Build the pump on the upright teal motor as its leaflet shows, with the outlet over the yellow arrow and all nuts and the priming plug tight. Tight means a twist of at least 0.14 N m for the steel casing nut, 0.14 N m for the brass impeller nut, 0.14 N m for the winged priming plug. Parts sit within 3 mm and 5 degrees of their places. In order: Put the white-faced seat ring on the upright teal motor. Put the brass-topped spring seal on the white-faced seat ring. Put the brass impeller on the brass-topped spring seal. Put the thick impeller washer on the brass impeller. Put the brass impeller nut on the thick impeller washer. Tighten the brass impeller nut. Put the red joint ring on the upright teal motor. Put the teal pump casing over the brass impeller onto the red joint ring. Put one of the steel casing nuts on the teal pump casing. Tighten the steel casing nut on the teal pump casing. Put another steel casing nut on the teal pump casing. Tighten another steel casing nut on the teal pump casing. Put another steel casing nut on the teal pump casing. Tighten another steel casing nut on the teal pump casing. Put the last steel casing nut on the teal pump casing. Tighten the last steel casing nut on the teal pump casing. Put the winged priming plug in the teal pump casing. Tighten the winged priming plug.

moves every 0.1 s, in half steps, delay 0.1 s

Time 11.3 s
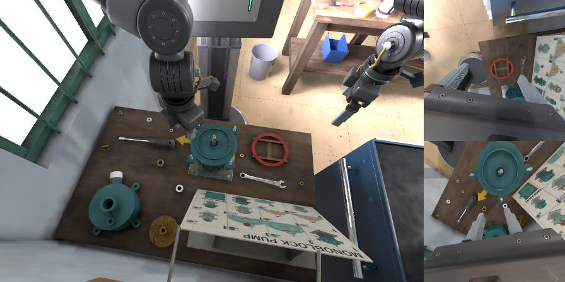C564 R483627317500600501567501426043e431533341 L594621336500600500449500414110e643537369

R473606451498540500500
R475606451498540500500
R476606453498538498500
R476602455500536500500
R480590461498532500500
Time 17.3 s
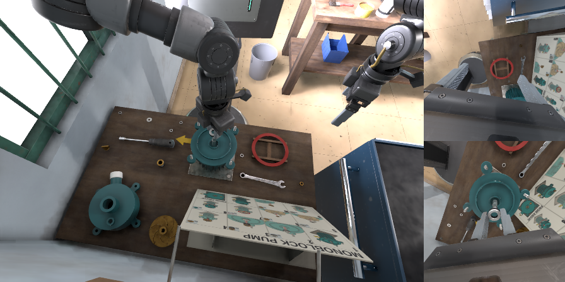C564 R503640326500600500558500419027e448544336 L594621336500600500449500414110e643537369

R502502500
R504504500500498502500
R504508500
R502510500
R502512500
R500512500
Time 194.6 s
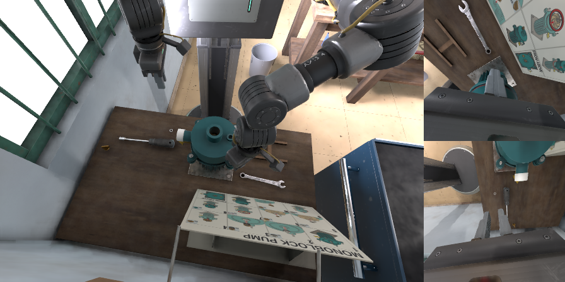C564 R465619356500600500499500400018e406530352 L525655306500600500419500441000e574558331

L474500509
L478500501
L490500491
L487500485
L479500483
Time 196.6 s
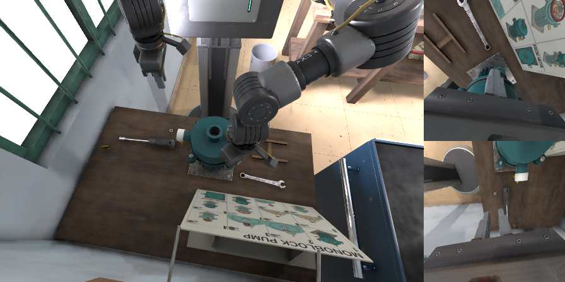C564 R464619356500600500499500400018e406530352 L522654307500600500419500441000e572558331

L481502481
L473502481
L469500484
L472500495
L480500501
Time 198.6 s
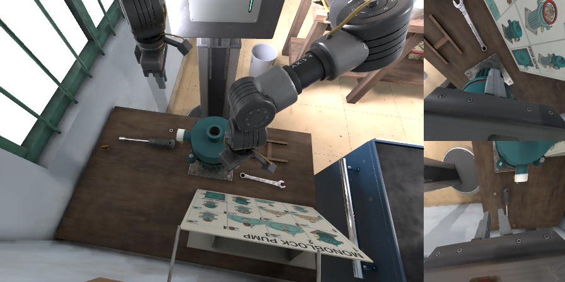C564 R465619355500600500499500400018e407530352 L520655303500600500419500441000e568559331

L480500501
L486500493
L489500481
L493498480
L497500488
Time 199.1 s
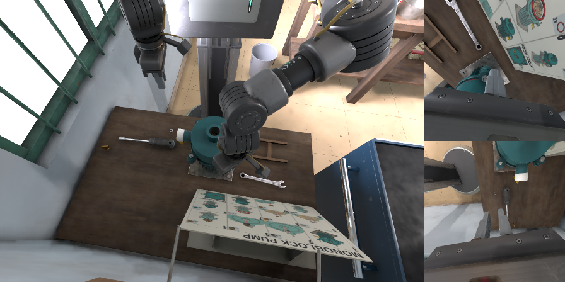C564 R465619356500600500499500400018e406530352 L516655300500600500419500441000e564560331

hold
hold
hold
hold
L520500509
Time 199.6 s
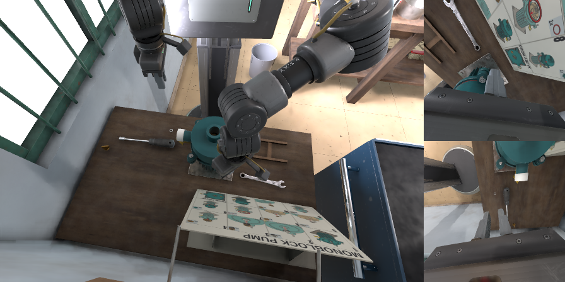C564 R465619356500600500499500400018e406530352 L516655300500600500419500441000e563560331

L539500520e550488497
L550500533e562484497
L542498540e554482501
L514498533e524492501
L485498517
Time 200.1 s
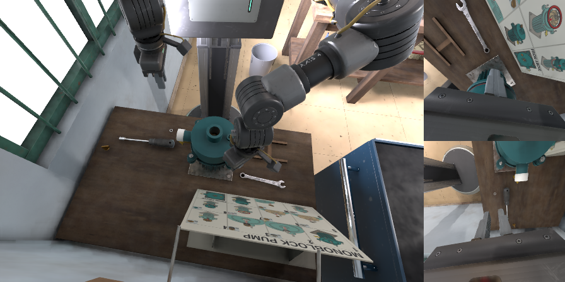C564 R465619356500600500499500400018e406530352 L524655306499600500419499441000e572558331

L476500501
L486502491
L487502485
L479502483
L473500485
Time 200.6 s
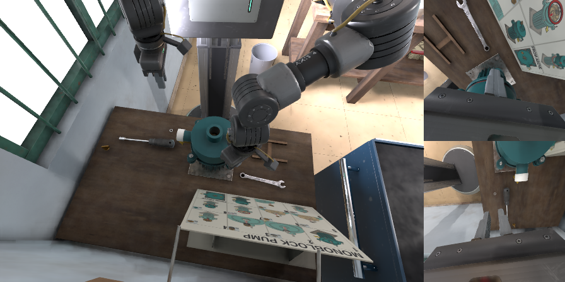C564 R465619356500600500499500400018e406530352 L522654305500600500419500441000e571558331

L471500486
L472500495
L480500501
L484500493
L493500484
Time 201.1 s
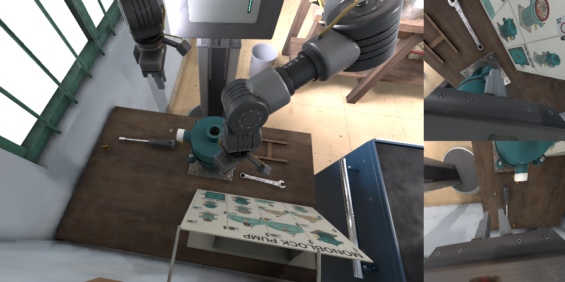C564 R465619355500600500499500400018e406530352 L517655302500600500419500441000e565559331

L514498491
L538500508
L549500529
L542500538
L514498533
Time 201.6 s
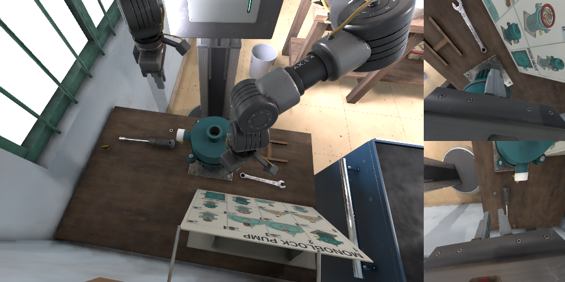C564 R464619356500600500499500400018e406530352 L522655304500600500419500441000e570559331

L485498517
L478500503
L486502491
L487502485
L479502481
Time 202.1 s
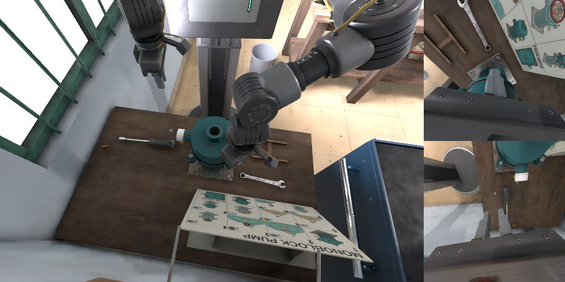C564 R465619356500600500499500400018e406530352 L522654306500600500419501441000e572558331

L471502482
L469500486
L472500495
L480498501
L484498493
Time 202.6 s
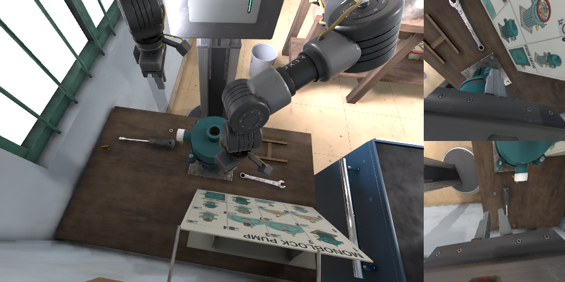C564 R465619355500600500499500400018e406530352 L518655302501600500419500441000e566559331

L493498484
L513498491
L536500508
L539502520
L527500523e534488500
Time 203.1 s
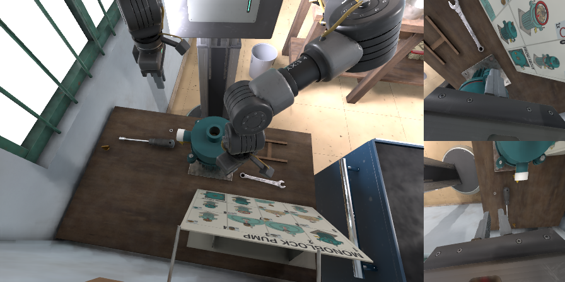C564 R464619356500600500499500400018e406530352 L520655302500600500419500441000e567560331

L507500520
L491498516
L482500505
L482500495
L476500491
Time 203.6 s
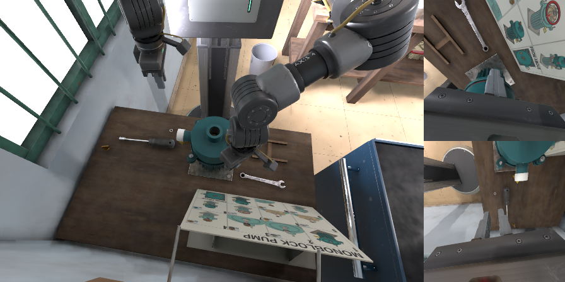C564 R465619356500600500499500400018e406530352 L521655305500600500419500441000e570558331

L474500491
L474500495
L476500501
L482500505
hold
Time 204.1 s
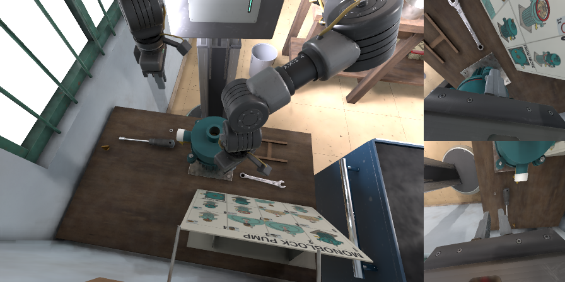C564 R465619355500600500499500400018e407530352 L517655302500600500419500441000e565559331

hold
hold
hold
hold
L501498490
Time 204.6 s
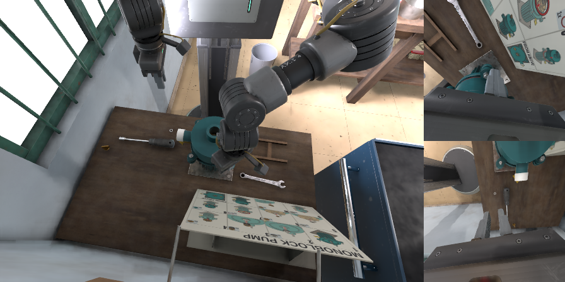C564 R464619356500600500499500400018e406530352 L515655303500600500419499441000e565559331

L503498480
L519498485
L534500502
L539500518
L531500526
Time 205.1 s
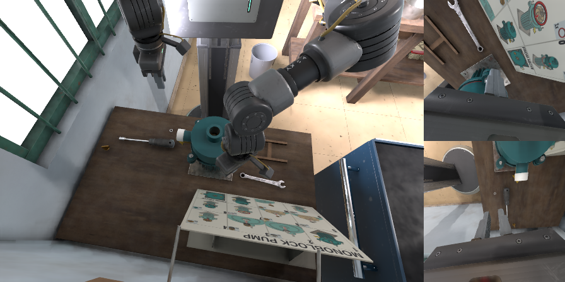C564 R464619356500600500499500400018e406530352 L519655301500600500419500441000e566560331

L513500525
L495500518
L482500505
L480500495
L475500489
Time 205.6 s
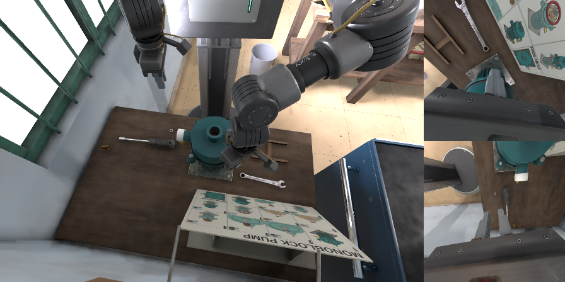C564 R465619356500600500499500400018e406530352 L521655305500600500419500441000e571559331

L475500489
L474500495
L476500501
hold
hold
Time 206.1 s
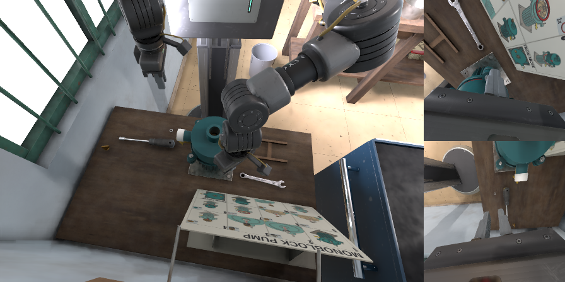C564 R465619355500600500499500400018e406530352 L517655302500600500419500441000e565560331

hold
hold
hold
L492498494
L495498484
L511498489
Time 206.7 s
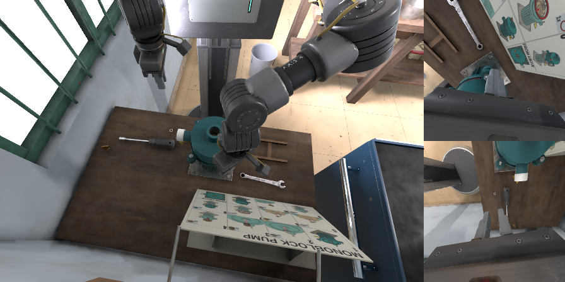C564 R465619355500600500499500400018e406530352 L516655302500600500419500441000e565560331

L532500504
L541502518
L533500526e542490498
L513500525e518488501
L493498518e498490502
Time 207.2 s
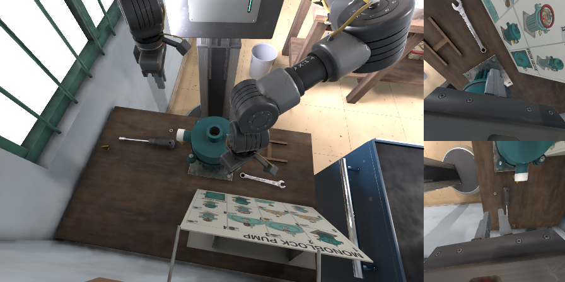C564 R465619356500600500499500400018e406530352 L522655303500600500419500441000e571559331

L482500505e486500501
L480500495
L475500487
L469500484
L465500486
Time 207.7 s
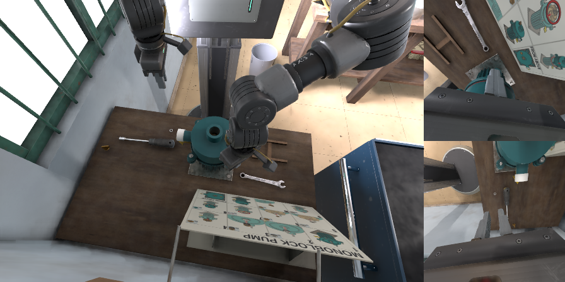C564 R465619356500600500499500400018e407530352 L521655305501600501419501441000e568559331

L466500496
hold
hold
hold
hold
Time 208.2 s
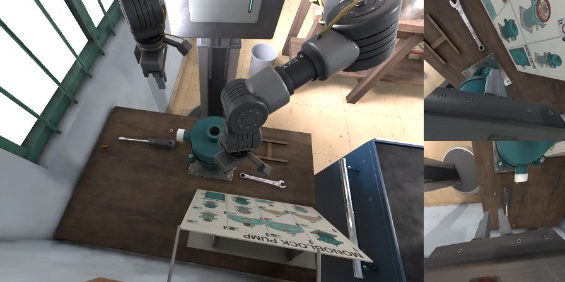C564 R465619355500600500499500400018e406530352 L518655302501600500419501441000e564559331

hold
L494500496502500504519
L505500488
L514500493
L524500501500498502500
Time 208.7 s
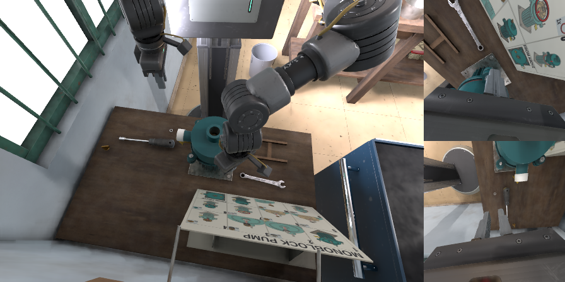C564 R465619356500600500499500400018e406530352 L518655302500600500419500442006e565559331

L515500513500486502500
L505500516500472500500
R502500500 L493500520500462500500
L489500519500460500500
L491500516500460500500
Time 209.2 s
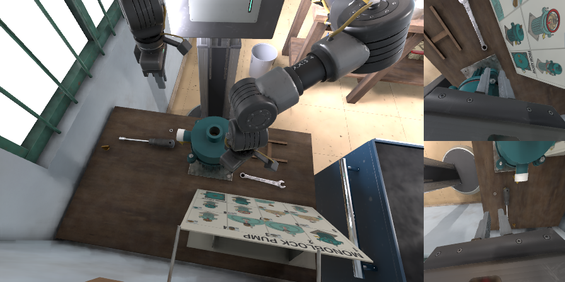C564 R465619356500600500499500400018e406530352 L520655304500600500429500430019e569560331

L493500510500460500500
L498500506500460500500
L498500504500464500500
L498500502500476500500
hold
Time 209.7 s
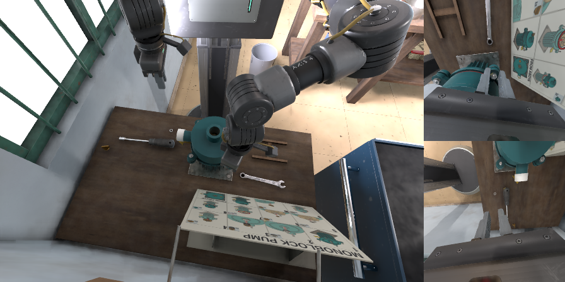C564 R465619356500600500499500400018e407530352 L519655306499600500455499411019e570563330

hold
hold
hold
L500500502500500500481
hold
hold
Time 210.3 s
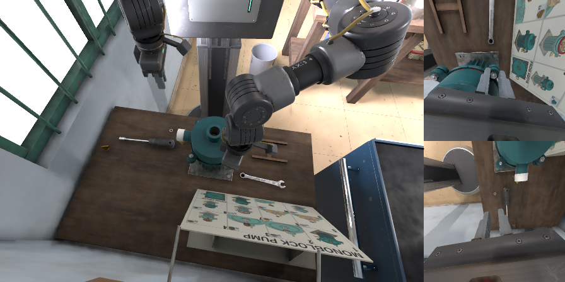C564 R465619356500600500499500400018e407530352 L518655306499600500459499409016e570563330

hold
L500500500500508500500
L500500500500522500500
L500500500500534500500e496488502
L500500500500540500500
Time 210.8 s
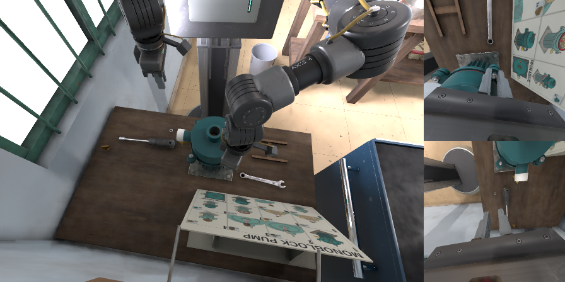C564 R465619356500600500499500400018e407530352 L518655306500600500452500412013e570563330

L500500500500536500500
L500500500500526500500
L500500500500518500500
R500498502 L500500500500514500500
L500500500500514500500
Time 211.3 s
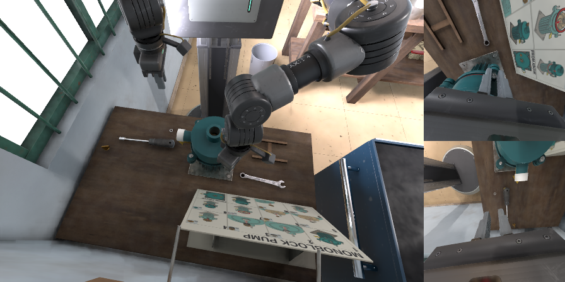C564 R465619356500600500499500400018e407530352 L518655306500600500433500425013e569561331

L500500500500514500500
R500500500 L500500500500518500500
L500500500500528500500
L500500500500536500500
L500500500500540500500
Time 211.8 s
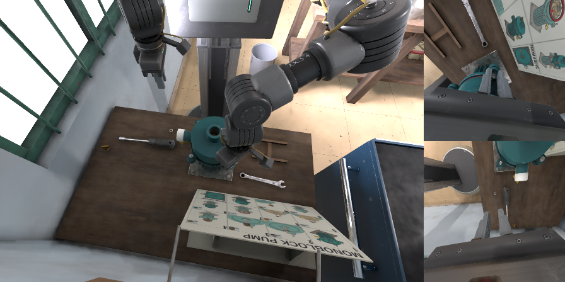C564 R464619356500600500499500400018e406530352 L518655306500600500422500438013e569560331

L500500500500540500500
L500500500500540500500
L500500500500538500500e494484504
L500500500500538500500
L500500500500540500500
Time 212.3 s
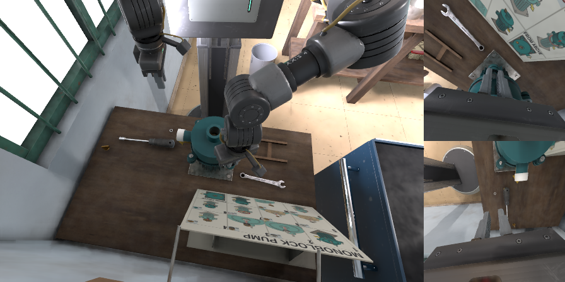C564 R464619356500600500499500400018e406530352 L518655306500600500406500466012e567558331

L500500500500542500500
L502500500500488500500
hold
L502500500
hold
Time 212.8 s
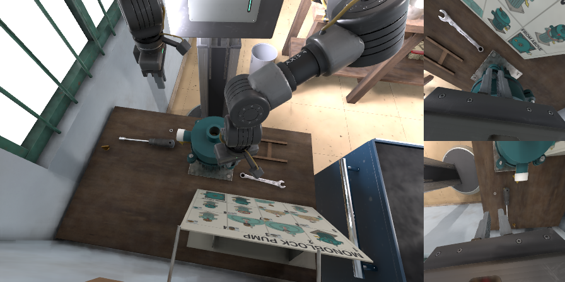C564 R464619356500600500499500400018e406530352 L518655306500600500404500471012e567557332

hold
L500500500500500500500
L500500500500502500500
L500500500500506500500
L500500500500506500500
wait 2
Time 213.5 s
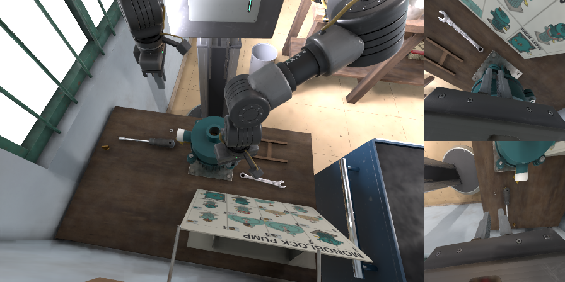C564 R465619356500600500499500400018e406530352 L518655306500600501404500473012e566557332

L500500500500504500500
L500500500500506500500
L500500500500508500500
L500500500500510500500
hold
hold
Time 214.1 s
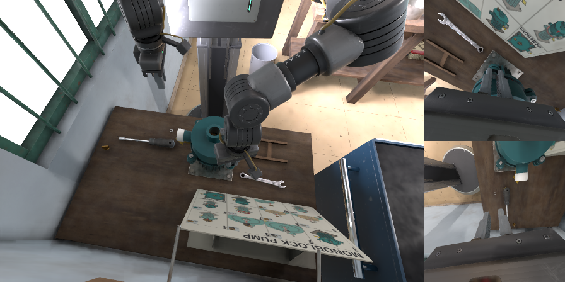C564 R464619356500600500499500400018e406530352 L518655306500600501403500476012e566557332

hold
L500500500500502500515
L500500500500502500506
hold
hold
hold
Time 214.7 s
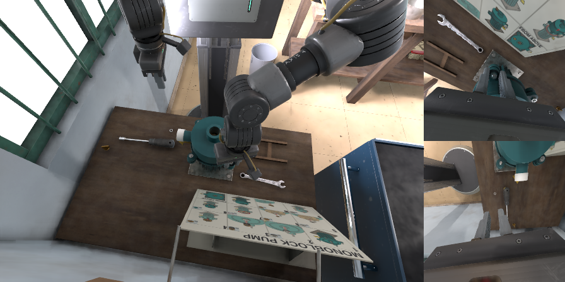C564 R465619356500600500499500400018e406530352 L518655306500600501403500478018e566557332

hold
L502494500
L502488500
L502478498
L504470494
L504472494
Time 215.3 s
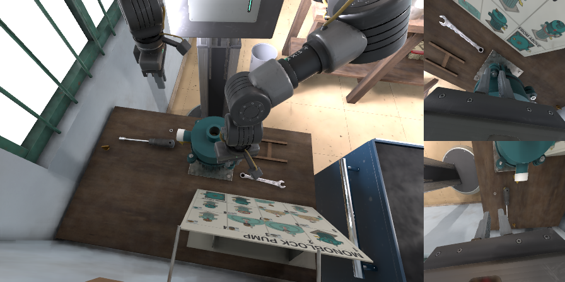C564 R465619356500600500499500400018e406530352 L518652305500600501402500478018e566555332

L504484496
hold
hold
hold
R498520500500514500508e506504494 L504480496
R496544500500528500500e518490497 L514460497
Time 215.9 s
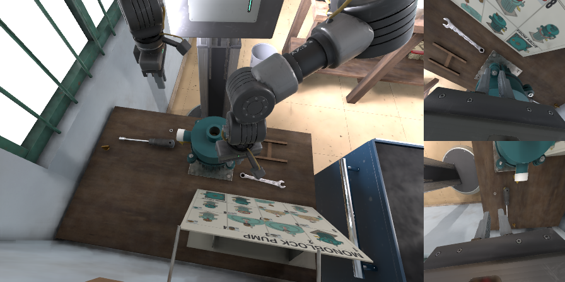C564 R465619356500600500499500400018e406530352 L518649305500600501402500478018e567553332

R494574500500546500500e536484492 L534446508
R492590500500556500500e539506480 L555452529500502500500
R492600502500564500500e530548460 L576458548500504500500
R492606500500568500500e519580451 L591466559500506500500
R490608499498570500500e513594451 L595468563500506500500e607458526
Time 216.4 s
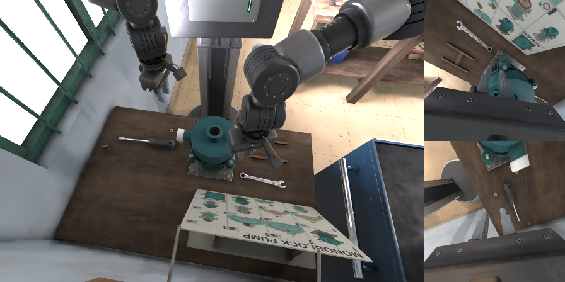C564 R463636356500600500463500407026e413532347 L528639309500600500402500479018e578544335

R488612499498570500500e510602456 L597470565500506500500e606462534
R488610501498570500500e506604464 L597468567502506500500e602466537
R490608501498568500500e493616474 L599470569502506500500e602472543
R492600500498564500500e481618483 L597470567502506498500
R492590500498558500500 L597472567
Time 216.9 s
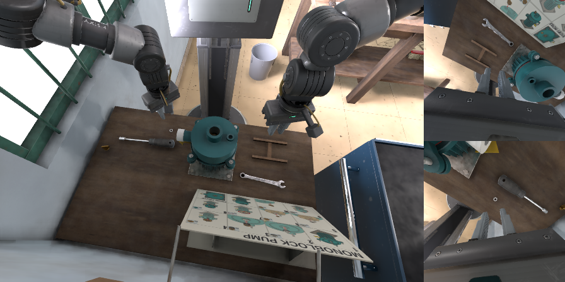C564 R461663355500600500418500442026e415557337 L550632324499600500401499484018e604536343

R492570500500544500500e482586499 L591472563500504498500
R494550500500530500500e478568503 L585472558500504500500
R498526500498516500500e482546505 L570478548502504500500
Re492520502 L548486535502504500500
L525494517
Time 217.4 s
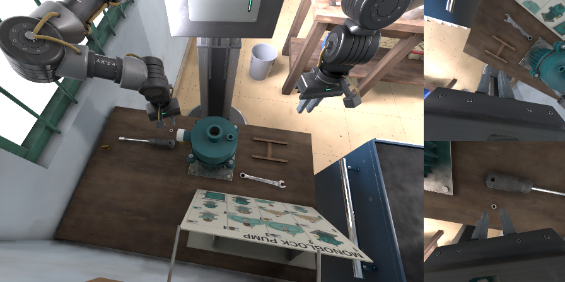C564 R459678355500600500404500473026e411577337 L571625338499600499401499487018e625531356

R500500500500500500500
hold
hold
hold
hold
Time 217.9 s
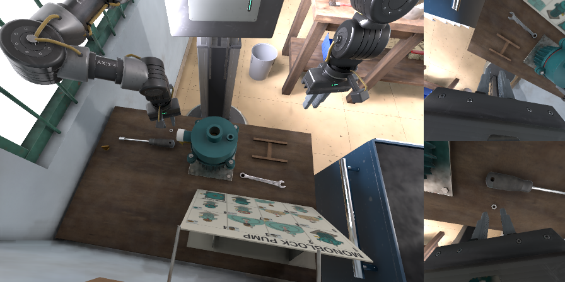C564 R459678355500600499404499473026e411577337 L574624340500600500401500489018e628531358

R500520502
R500542502500498498500
R500554504502498498500
R500550502
R502542502500498500500
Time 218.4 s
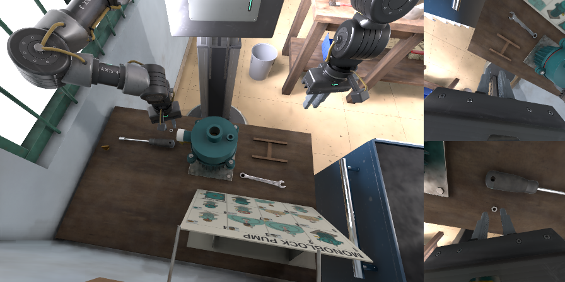C564 R459685356500600500404500472026e410583338 L574624340500600500401500489018e628531358

R502534502
R502518502
R500508500
hold
hold
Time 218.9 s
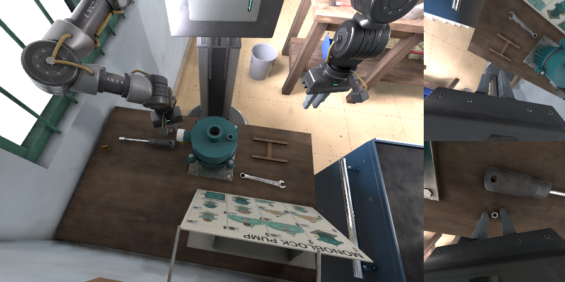C564 R460691356500600500404500471026e410589339 L574624340500600500401500489018e628531358

hold
R500498502500500500474
hold
R500500500
hold
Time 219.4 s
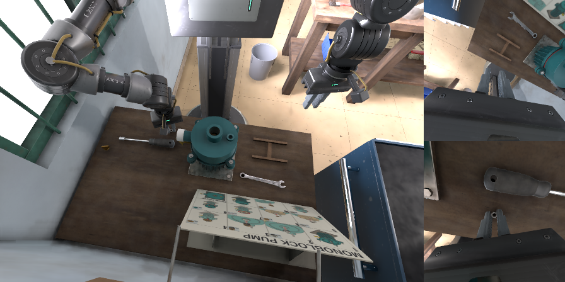C564 R459691356500600500404500472013e410589339 L574624340500600500401500489018e628531358

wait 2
R500478500e504476494
R502454498
R510428495500496500500
R522418493500492500500
R539408486500488500500
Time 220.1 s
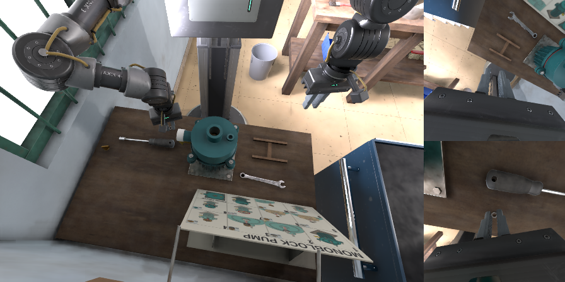C564 R460684356500600500404500471012e411583337 L574624340500600500401500489018e628531358

R551402481502484502500
R561400477502482502500e559402487
R565402475502480500500e558404495
R569408474500478500500
R574414472500476500500
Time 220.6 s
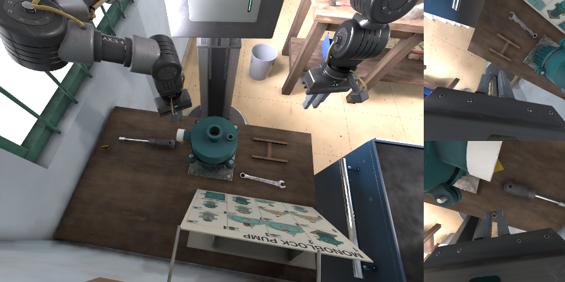C564 R472662351500600500409500459012e422562334 L574625340500600500401500489018e628531359

R578438472500476500500
R576462472500476500500
R555492479500482500500
R531510486500490500500
R510514495500496498500
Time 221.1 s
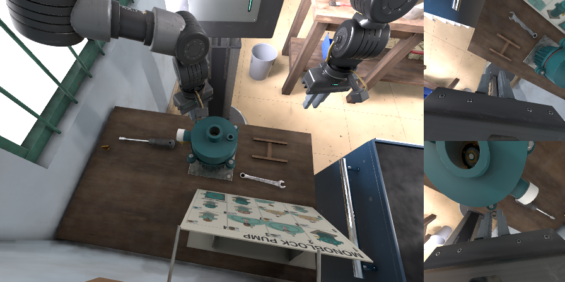C564 R489648345499600500418499442012e437550334 L574624340500600500401500489018e628531358

hold
hold
hold
hold
R502500500
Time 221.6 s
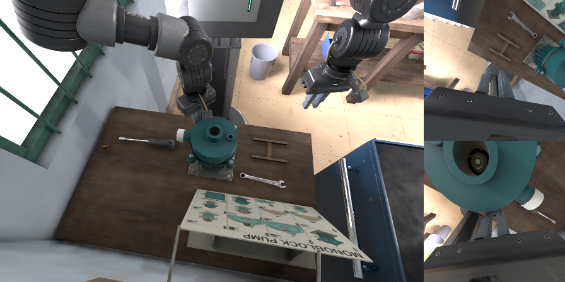C564 R490650344500600500419500441012e437552334 L574624340500600500401500489018e628531358

hold
hold
hold
R500502500
R500504500
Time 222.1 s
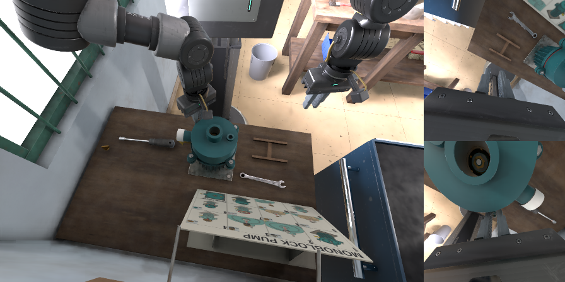C564 R490650344500600500419500441012e438552334 L574624340500600500401500489018e628531358

R500508500
R500510500
R500512500
R500512500
R500512502
